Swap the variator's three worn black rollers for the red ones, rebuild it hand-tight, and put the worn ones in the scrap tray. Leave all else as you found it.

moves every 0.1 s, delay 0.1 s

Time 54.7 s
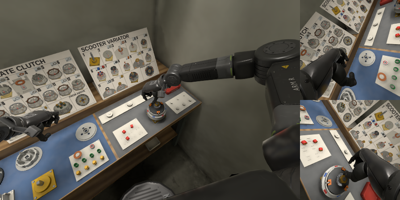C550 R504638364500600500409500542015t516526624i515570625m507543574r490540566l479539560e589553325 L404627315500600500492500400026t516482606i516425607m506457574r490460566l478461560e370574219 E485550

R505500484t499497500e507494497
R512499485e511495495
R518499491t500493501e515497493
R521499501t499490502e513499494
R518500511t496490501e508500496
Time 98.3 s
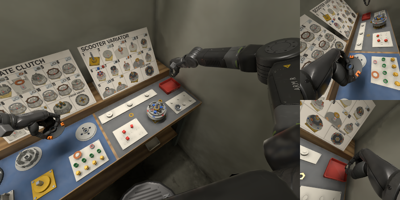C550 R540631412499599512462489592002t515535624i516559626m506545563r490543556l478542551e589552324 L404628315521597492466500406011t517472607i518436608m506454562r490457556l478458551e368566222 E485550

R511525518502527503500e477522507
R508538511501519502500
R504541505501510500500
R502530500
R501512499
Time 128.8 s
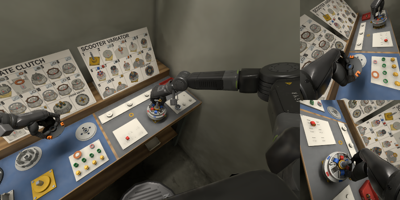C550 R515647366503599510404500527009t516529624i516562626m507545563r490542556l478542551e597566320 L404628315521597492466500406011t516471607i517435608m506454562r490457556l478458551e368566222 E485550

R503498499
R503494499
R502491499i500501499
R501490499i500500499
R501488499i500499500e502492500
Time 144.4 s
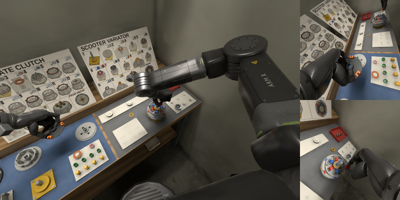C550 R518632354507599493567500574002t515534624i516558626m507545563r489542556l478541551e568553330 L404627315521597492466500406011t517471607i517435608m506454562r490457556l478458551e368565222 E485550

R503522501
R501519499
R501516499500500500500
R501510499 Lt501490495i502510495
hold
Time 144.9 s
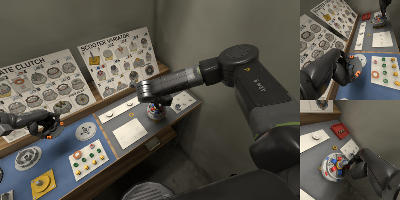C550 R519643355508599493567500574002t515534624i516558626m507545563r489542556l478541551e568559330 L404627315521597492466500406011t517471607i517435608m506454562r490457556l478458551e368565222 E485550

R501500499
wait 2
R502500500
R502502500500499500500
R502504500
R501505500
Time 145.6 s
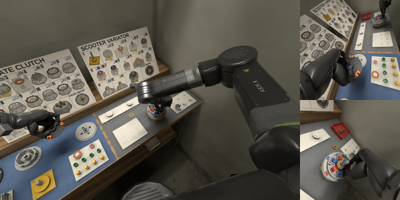C550 R519644355508599493567500574002t515534624i516558626m507545563r489542556l478541551e568560330 L404627315521597492466500406011t517471607i518435608m506454562r490457556l478458551e368565222 E485550

R501505499e497501500
R501505499e497500500
R501503499
hold
hold
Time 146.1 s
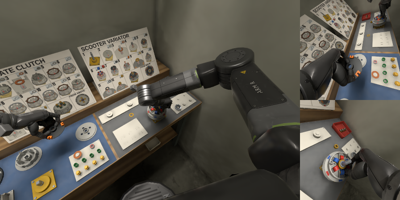C550 R519647355508599493567500575002t515534624i516558626m507545563r489542556l478541551e567562330 L404628315521597492466500406011t517471607i518435608m506454562r490457556l478458551e368566222 E485550

hold
Rt501506498i501494498
Rt499500500i500499500
Rt500499500i500501500
Rt500498500i500502500
Rt500498500i500502500
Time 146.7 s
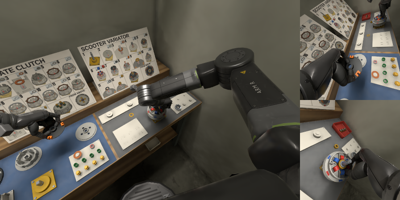C550 R519647355508599493567500575004t516533624i516560626m507545563r489542556l478541551e567562330 L404628315521597492466500406011t517471607i518435608m506454562r490457556l478458551e368566222 E485550

Rt500497500i500503500
Rt499494500i499505500m500498503r500500503l500500502
Rm500499503r500499504l500499503
Rt498494500m500499508r500498507l501497504
Rt498494500i500502499m500500505l501498505
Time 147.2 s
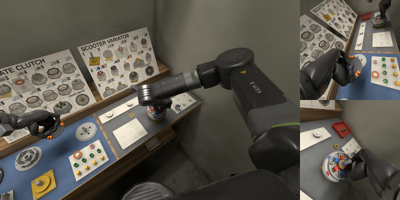C550 R519647355508599493567500574009t516530624i515564626m507544565r490542559l478541553e567562330 L404628315521597492466500406011t517471607i518435608m506454562r490457556l478458551e368566222 E485550

Rr500500504l500500503
R500499498m500500502r500500502l500500503
R500498498t498497501m500500505r500500503l501500503
R500495498t499500500i500499500m500500504
R501492498t499505499i500494499m500500501r500500499l501500500
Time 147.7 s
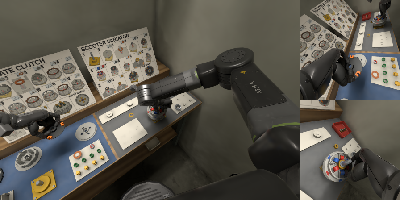C550 R519647355508599493567500574010t516529624i515565625m507543573r490540565l479539559e567562330 L404628315521597492466500406011t517471607i518435608m506454562r490457556l478458551e368566222 E485550

R501490499t499509498i501490498m500500497r500500497l501500497
R502487499
R502483500t500507499i501494499m500500497r500500497l501500497
R501474500t500493502i499508502m499500502r500500502l500500502
R501463500r500500502e507478500
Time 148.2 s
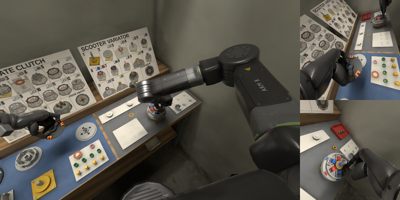C550 R519640355508599493567500575000t516538622i517555623m507544570r490540562l479539556e568559330 L404628315521597492466500406011t517471607i518435608m506454562r490457556l478458551e368566222 E485550

R501464500t499492502e504478500
R501480499m500500502r500500502l500500502
Rl500500501
hold
hold
R511501507500486502500t500497500i499503500 L520499507
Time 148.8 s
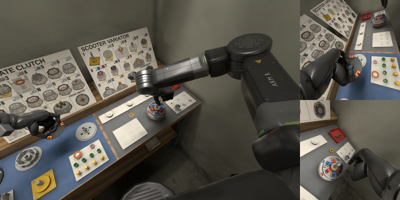C550 R519630355508599493567500575010t515529624i515565625m506544574r490540566l479539560e570552330 L404628315521597492466500406011t517471607i518435608m506454562r490457556l478458551e368566222 E485550

R521502514499472504500t500492500i499508500 L539499514
R528502519499465504500t500492500 L550499519
R528502519500464504500i500506500e551493481 L550498519
R527503518500464504500e547493479 L548499518
R526502518500464504500e546495476 L548500518
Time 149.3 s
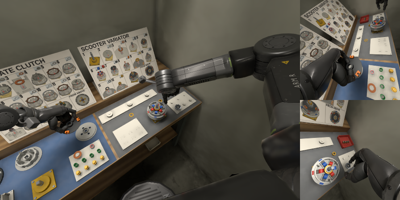C550 R527631362506600495529503596021t515521624i515572625m506544574r490540566l479539560e588550325 L421628322521597492466499406011t517471607i518435608m506454562r490457556l478458551e370571233 E485550

R525502518501464504500e542498475 L547500518
R525502518501464504500 L546499518
R525502517501466503500e530502478 L545498517
R525503516501468503500e521502483 L543500516
R521501514501472503500e512498490 L537500514e510507519
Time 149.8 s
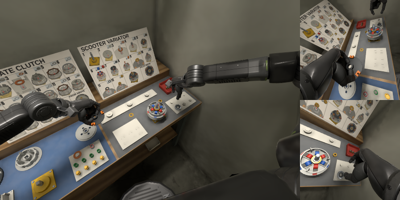C550 R540633371503600497467504594022t515521624i515573625m506544574r490540566l479539560e607548313 L445629331521597492466500406011t517471607i518435608m506454562r490457556l478458551e377578251 E485550

R516499512502477502500e505496495 L530499511e515504524
R514500511502480501500e503501497 L525499510
R512501509501482501500e505511497 L525500509
R507499506501488501500 L533498512
L542498516
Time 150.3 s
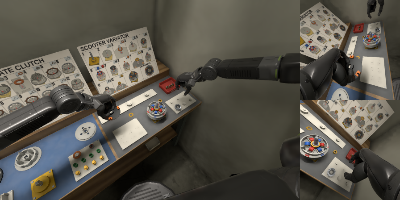C550 R548634378500600499432501573022t515521624i515573625m506544574r490540566l479539560e611549310 L461629338521597492466499406011t517471607i518435608m506454562r490457556l478458551e385581264 E485550

R500499499 L547500518
L547500518
L547500518
L545499517
L546499517e540500526
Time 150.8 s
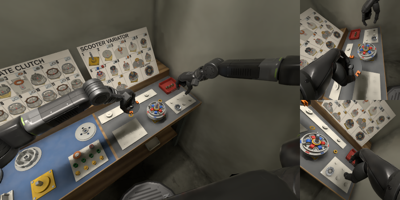C550 R549634378500600500429500570022t515521624i515573625m506544574r490540566l479539560e611550309 L483630347521597491466499406011t517471607i518435608m506454562r490457556l478458551e402586279 E485550

L546499518e542498524
L546499518e543498521
L543500517e543499518
L533505512e535501511
R499498498 L522509507e525503506
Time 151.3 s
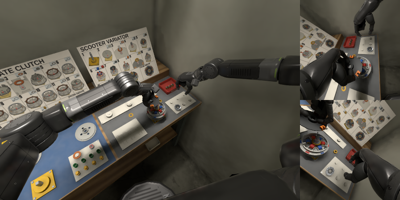C550 R549634378500600500429500570022t515521624i515573625m506544574r490540566l479539560e611550309 L507630356521597491466499406011t517471607i518435608m506454562r490457556l478458551e424586291 E485550

L510507503
hold
L499498499
L499498498501500499500
hold
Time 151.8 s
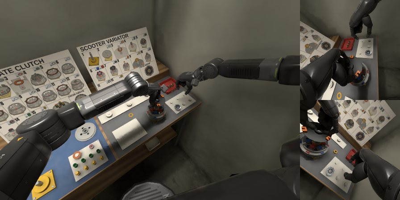C550 R548634378500600500429500570022t515521624i515573625m506544574r490540566l479539560e611550309 L513633359521597492466499406011t517471607i518435608m506454562r490457556l478458551e430586292 E485550

hold
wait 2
R498498498 L498498499
hold
R498498498 L498498499
hold
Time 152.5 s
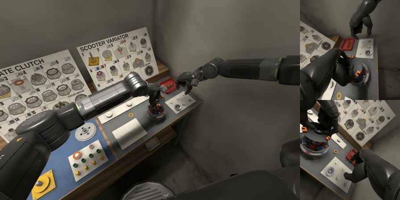C550 R548634378500600500429500570022t515521624i515573625m506544574r490540566l479539560e611550309 L513633359521597492466500406011t517471607i518435608m506454562r490457556l478458551e430587292 E485550

hold
hold
L499504498500492500500
L499509498500485500500
L500510497501486500500
L500509498501490499500
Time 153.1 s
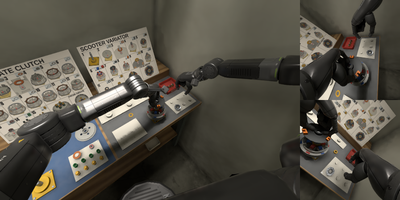C550 R548634378500600500429500570022t515521624i515573625m506544574r490540566l479539560e611550309 L513635359522597494475500403011t517471607i518435608m506454562r490457556l478458551e431589291 E485550

L499509498
L499510499500498500500
L499510499
L500509499
L499509499
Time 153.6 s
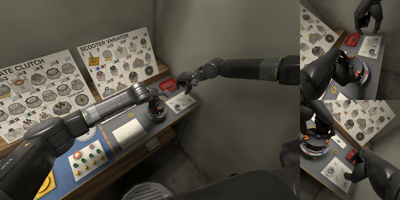C550 R548634378500600500429500570022t515521624i515573625m506544574r490540566l479539560e611550309 L513641359523597497484501401011t517471607i518435608m506454562r490457556l478458551e432592290 E485550

L499508499
L499505498
hold
hold
L499500499
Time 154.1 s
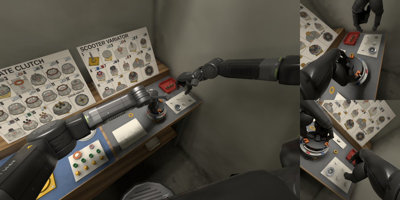C550 R548634378500600500429500570022t515521624i515573625m506544574r490540566l479539560e611550309 L513645359523597497484501401011t517471606i518435608m506454562r490457556l478458551e433594289 E485550

L500501498
L500502498
L500503498
L500503498
L499503498
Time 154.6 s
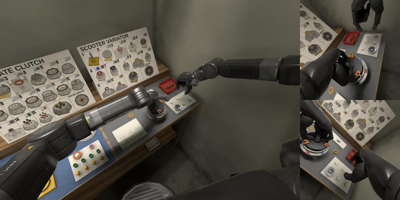C550 R548634378500600500429500570022t515521624i515573625m506544574r490540566l479539560e611550309 L513646359523597497484501401011t517471606i518435608m506454562r490457556l478458551e433595288 E485550

L499503498
L499503499
hold
Lt502491495
hold
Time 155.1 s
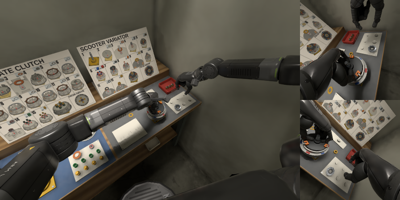C550 R548634378500600500429500570022t515521624i515573625m506544574r490540566l479539560e611550309 L513648359523597497484501401011t517471606i518435608m506454562r490457556l478458551e434596288 E485550

hold
L500499498t501495498i501506498
Lt499500500i500501500
Lt499501500i500499500
Lt499502500i500498500
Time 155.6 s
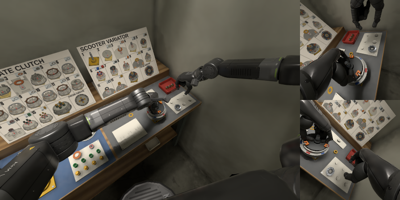C550 R548634378500600500429500570022t515521624i515573625m506544574r490540566l479539560e611550309 L513648359523597497484501401012t517471606i518435609m506454562r490457556l478458551e434596288 E485550

Lt500503500i500498500
Lt500504500i500497499
L499499499t500508501i499491499m500501504r500501502l500501503
Li498491499m500501506r500502506
Lt499506500i499494500r500501505l501502506
Lt499504500m500500506r500501503
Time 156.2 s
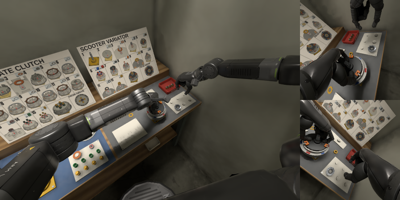C550 R548634378500600500429500570022t515521624i515573625m506544574r490540566l479539560e611550309 L513648359523597497484501401024t517479607i517426608m506455566r490458558l478459553e434596288 E485550

L499496499i500501500m500500505r500500502l500500503
L499491499m500501505r500500502l500500502e499493504
L499483499r500500502l500500502
L499476499t500499500r500500502l501501502
L495471499501502501500m500500501r500500502
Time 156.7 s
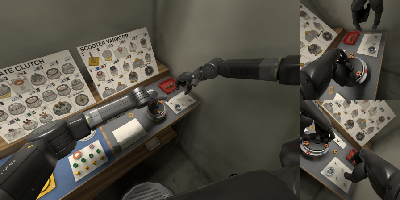C550 R548634378500600500429500570022t515521624i515573625m506544574r490540566l479539560e611550309 L513645359523597497484501401027t516483607i516425608m506456573r490459563l478461558e433594289 E485550

L488471499502506502500
L478478499503510504500t500499500i500501500r500501502
L467492500503514505500t501496499i501504499m500500499r500501500l500500499
L461501500503517506500t500499500i500501500m500500499r500500501l500499500
L459505499503518506500t501495499i501504499m500500498r500500499l500499499
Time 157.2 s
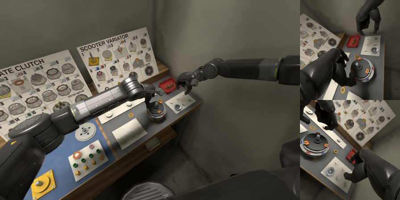C550 R548634378500600500429500570022t515521624i515573625m506544574r490540566l479539560e611550309 L504635359517598498472503404025t516481607i516426607m506456574r490460566l479461559e424588290 E485550

L460504499503518507500t500500501i500500501m500500501r500500501l500500501e472486494
L459505500503518507500t500499500i500503500m500500501r500500499
L462508500502517507500t500501500i500498500r500500501
L463515499501517506500t500501500i500499500
L471523499501513505500t500501500
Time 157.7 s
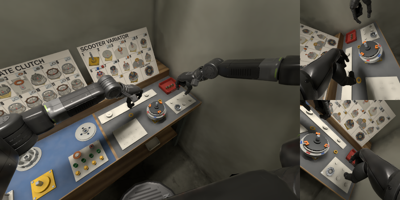C550 R548634378500600500429500570022t515521624i515573625m506544574r490540566l479539560e611550309 L484638359505600500443503418021t516479607i517429607m506456574r490460565l478461560e410582286 E485550

L482532499500508503500
L492538499500504501500
L497540499
L499531499
L500515498
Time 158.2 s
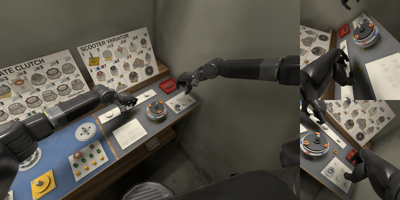C550 R549634378500600500429500570022t515521624i515573625m506544574r490540566l479539560e611550309 L475655360500600500432500426022t516479607i517427608m506456574r490460566l478461560e411588283 E485550

hold
hold
hold
L499506499t500499500i500501500
L499514499
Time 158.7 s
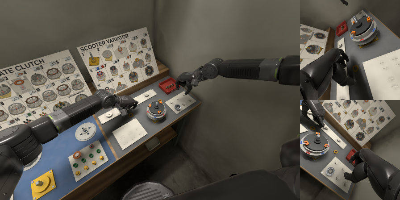C550 R548634378500600500429500570022t515521624i515573625m506544574r490540566l479539560e611550309 L476659359500600500432500426022t516479607i517427608m506456574r490460566l478461560e412591283 E485550

L500516498
L500511498
L500508498e504501502
L499506499
L499505500
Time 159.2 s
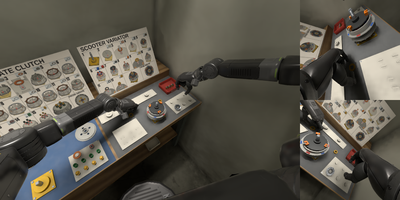C550 R548634378500600500429500570022t515521624i515573625m506544574r490540566l479539560e611550309 L476666359501600500432500426021t516479607i517428608m506456574r490460566l478461560e414593282 E485550

L499505499
L499503499
hold
L500499499
Lt500498500i500503500
Lt501495500i501505500
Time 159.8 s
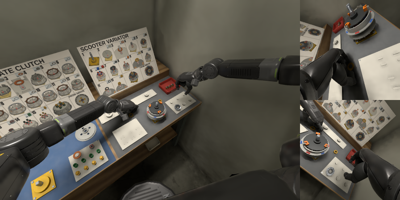C550 R548634378500600500429500570022t515521624i515573625m506544574r490540566l479539560e611550309 L475668359500600500432500426021t516479607i517428608m506456574r490460566l478461560e415594282 E485550

hold
Li501505500
Lt500498500i500505500
Lt500498500i500505500
Lt500498500i500505500
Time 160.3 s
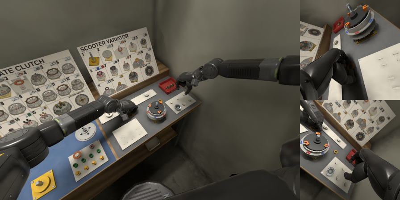C550 R548634378500600500429500570022t515521624i515573625m506544574r490540566l479539560e611550309 L475668359500600500432500426013t517473607i518435608m506456574r490460566l478461560e415594282 E485550

Lt500500499i500502499r500500499
Lt500497498i501503498m500500497r500500497l501500497
hold
Lt500495498i501505498m500500497r500500497
Lm500500497r500500497l501500497
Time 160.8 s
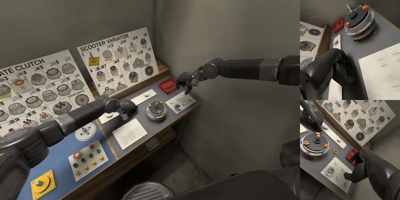C550 R548634378500600500429500570022t515521624i515573625m506544574r490540566l479539560e611550309 L475668359500600500432500426012t517473607i518435608m506456571r490460564l479461557e415594282 E485550

hold
Lm500500497r500500497
Lm500500497r500500497l500499498
hold
Lm500500497r500499498
hold
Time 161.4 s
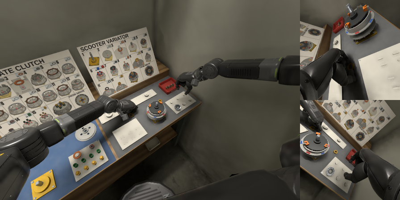C550 R548634378500600500429500570022t515521624i515573625m506544574r490540566l479539560e611550309 L475668359501600500432500426012t517473607i518435608m506456566r490460559l479460553e415594282 E485550

Lm500499498l500499499
hold
Lr499499499
L500495499
L500492499
L499490499
L499489499
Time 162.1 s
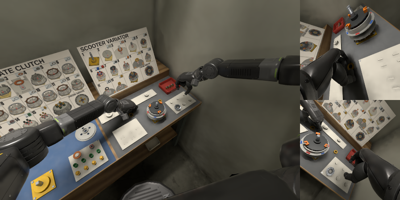C550 R548634378500600500429500570022t515521624i515573625m506544574r490540566l479539560e611550309 L476667359501600500432500426012t517472607i518435608m506455564r490459558l478459552e415593283 E485550

L499485499
L499480499
L499470499
L500461499
L499456498
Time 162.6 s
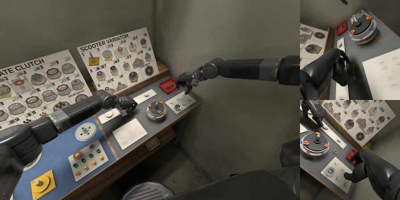C550 R548634378500600500429500570022t515521624i515573625m506544574r490540566l479539560e611550309 L475658359500600500432500426012t517472607i518435608m506455564r490459558l478459552e411590283 E485550

L500455498e490477506
L503455499500498500500
L509459499499496500500
L521469499500491500500
L533481499500486500500
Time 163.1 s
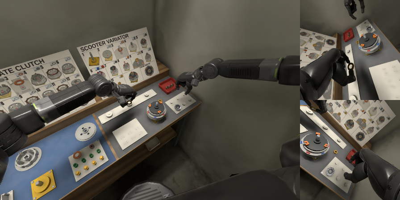C550 R548634378500600500429500570022t515521624i515573625m506544574r490540566l479539560e612550309 L477636359501600500435500424012t517472607i518435608m506455564r490459558l478459552e407579285 E485550

L541490498500483500500
L542496499500482500500
L543499498500481500500
L543499499500481500500t500497499i501507497r500499499e543503515
L543498499500481500500e546501513
